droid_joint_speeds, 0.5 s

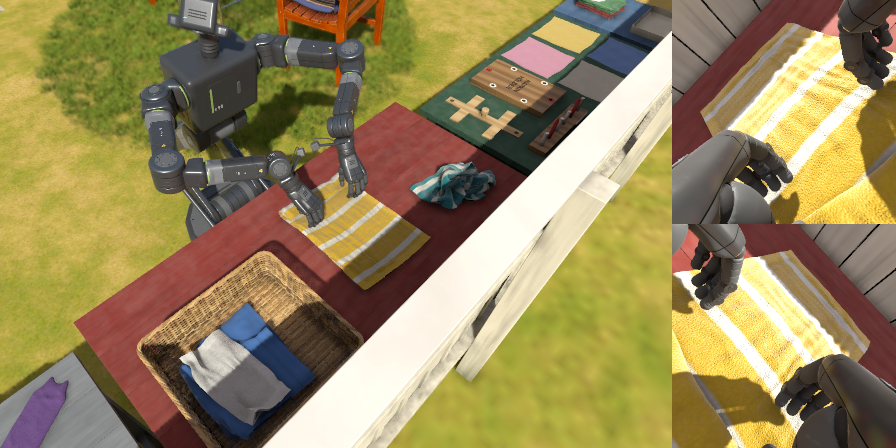R joints 102 31 -96 90 70 -62 50, 600 -83 819, -11 0 -99, 95 28 -11, 37, tips 15 21 125, 21 73 126, 4 73 125, -12 73 122, -27 75 109. L joints 108 30 -105 88 74 -56 51, 610 87 817, -11 0 -99, -96 27 11, 37, tips 15 -21 124, 21 -73 125, 4 -73 125, -13 -73 121, -28 -75 109. Torso joints 173. Base. Camera 1288 -697 1951, -42 45 -79, 72 69 2

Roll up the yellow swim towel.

[0.06, 0.14, -0.01, 0.37, -0.48, 0.04, 0.36, 0.62, 0.000, 0.000, 0.000, 0.000, 0.000, 0.000, 0.000, 0.000, 0.000, 0.000, 0.000, 0.000, 0.000, 0.000, 0.000, 0.10, 0.15, -0.02, 0.38, -0.53, 0.04, 0.44, 0.62, 0.000, 0.000, 0.000, 0.000, 0.000, 0.000, 0.000, 0.000, 0.000, 0.000, 0.000, 0.000, 0.000, 0.000, 0.000, 0.002, 0.000, 0.000, 0.000]
